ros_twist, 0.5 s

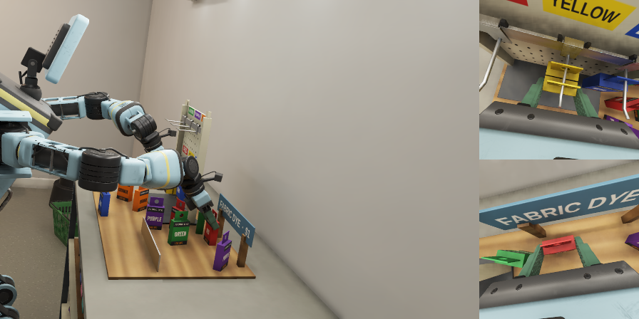R 658 -411 920, 57 -6 -82, -9 -100 0, 60. L 615 -98 984, 56 -8 -83, -13 -99 0, 55. Base. Camera -9 -1672 1420, 49 85 -19, 87 -46 17

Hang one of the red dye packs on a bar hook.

right_twist: {linear: {x: 0.001, y: 0.000, z: -0.001}, angular: {x: 0.00, y: 0.00, z: 0.00}}
right_gripper: {position: 0.054}
left_twist: {linear: {x: 0.002, y: -0.001, z: -0.001}, angular: {x: 0.01, y: 0.00, z: 0.00}}
left_gripper: {position: 0.053}
cmd_vel: {linear: {x: 0.000, y: 0.000}, angular: {z: 0.000}}
